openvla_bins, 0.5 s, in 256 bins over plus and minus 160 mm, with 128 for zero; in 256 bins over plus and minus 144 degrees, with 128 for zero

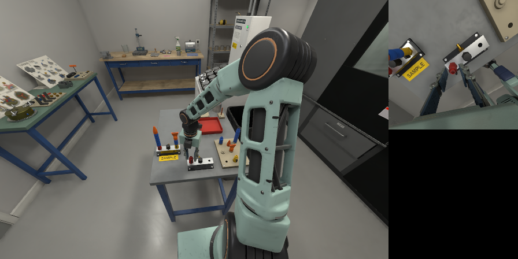R -17 151 725, 0 75 67, 96 19 -21, 36. Base. Camera 663, 0 -75 -67

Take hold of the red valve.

128 143 141 128 115 116 1 128 128 128
